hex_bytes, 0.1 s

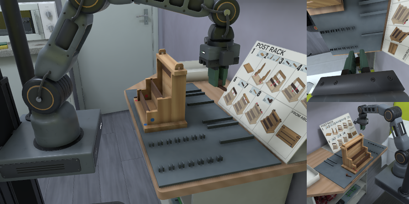R 178 239 654, 1 100 0, 96 -1 28, 13. Base. Camera 457, -1 42 91, 100 2 0

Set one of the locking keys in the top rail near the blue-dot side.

8F67AF768805800816FFA800800800
